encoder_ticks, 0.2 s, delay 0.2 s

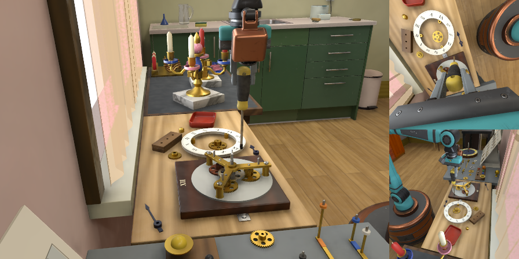R joints -14 -1 98 0 83 -89, 631 148 224, -1 1 -100, -97 -23 0, 31. Camera 548 897 417, 24 -89 -39, -97 -25 -3
1884,2040,3163,2052,2990,1037,31

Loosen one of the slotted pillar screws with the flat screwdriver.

1859,2088,3060,2051,3044,1635,22
